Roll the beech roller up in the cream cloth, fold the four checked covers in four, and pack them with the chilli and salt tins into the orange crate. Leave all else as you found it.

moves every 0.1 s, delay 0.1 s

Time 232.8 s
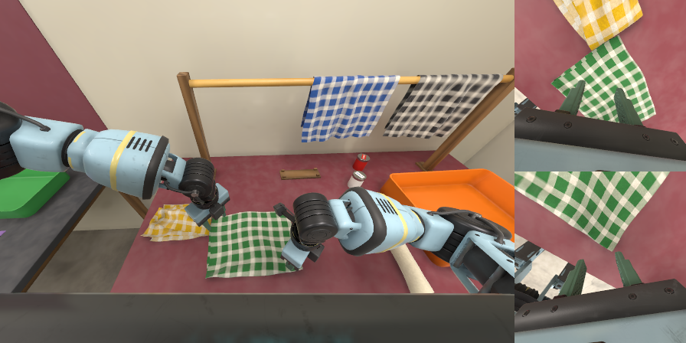C545 R522632293501600500569499572050e596590289 L465629323500600507569495572050e401539301 E500545

R481508500500516500500e483502508 L519508523499516501500
R482509499500515500500e484501507 L519510521498515501500
R482509500500515501503e484505504 L519511519498515500503
R482510500500516501500 L517513517499516500500
R482511500500516500500 L516513515499516500500
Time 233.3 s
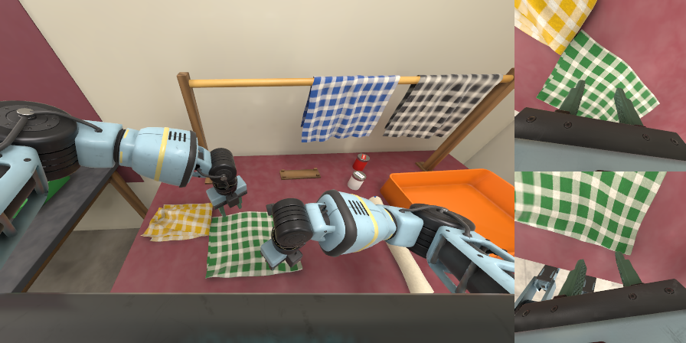C545 R513636293500600500585500552050e589591291 L474634334501600503585498552053e411544305 E500545

R482511499500515500500 L516513513499515501500
R483512500500515500500 L515515511499515501500
R484513500500514500500 L515515509499514500500
R483514501500512500500 L514517508499513500500
R483516502500511501500 L514520507500512500500
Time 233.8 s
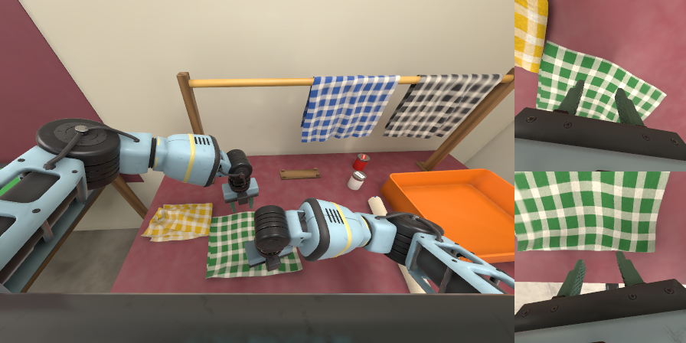C545 R504643293501600500597499525053e579598291 L483641341500600500597500526053e422552308 E500545

R484518503500511501500 L513523506501511500500
R485520504500512500500 L512525505501511499500
R486518504500510500500 L510523503500510499500
R489514503500507500500 L507518502500507500500
R494508502501504500500 L505511501501504500500
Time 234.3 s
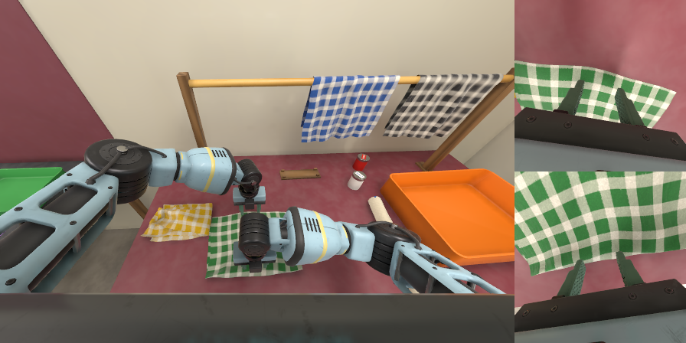C545 R495652294501600500600499505053e571604288 L489654344500600500600500505053e432563308 E500545

hold
hold
L499500500500500500500
hold
L500500500
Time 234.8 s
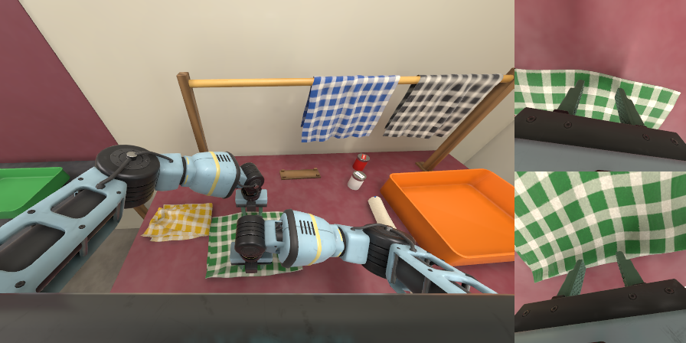C545 R494655295501600501600499501053e570605287 L491656344500600501600500501053e434565307 E500545

R500502500 L500500500
R501505500 L500502500
R502508500 L500505500
R503510500 L501506499
R502510499 L501506500
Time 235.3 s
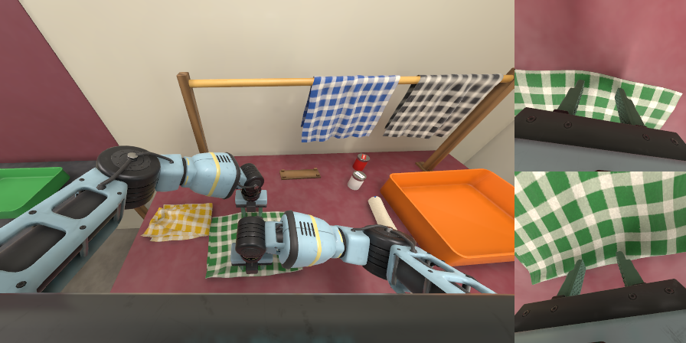C545 R494657295501600500600499501053e570606286 L491658344500600500600500501053e434566307 E500545

R501508499 L500505500
R500506500e501499501 L500505499
R500505500 L500504499
R500503500500501500497 L500503500500500500497
R500501500500501501509 L500503500500500500509
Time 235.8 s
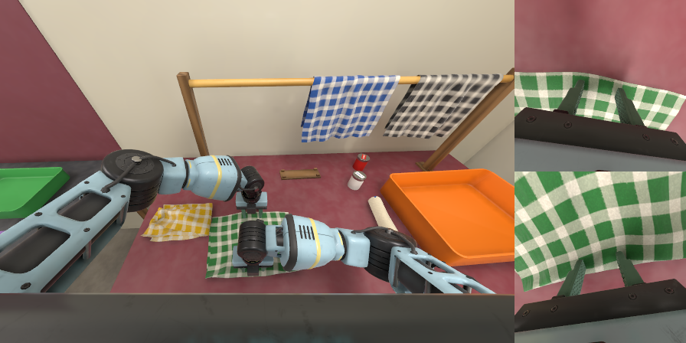C545 R495661295501600501600499501053e571606286 L491660344500600501600500501053e435567307 E500545

R500500501
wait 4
R500501500
R500502500 L499502500
hold
hold
